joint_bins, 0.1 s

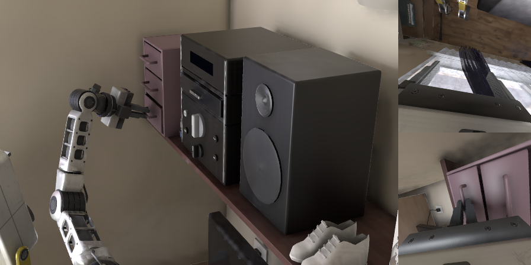R joints 99 -5 20 71 97 92 -77, 471 -470 623, 24 -89 -38, 0 -39 92, 7. L joints 166 17 -147 60 -24 115 -160, 376 221 580, 0 0 -100, 0 100 0, 110. Torso joints 470. Camera -1048 -1 1208, 85 -36 -38, -39 -92 0

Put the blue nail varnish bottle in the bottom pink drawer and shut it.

127 125 126 129 126 130 129 0 128 128 128 128 128 128 128 255 128
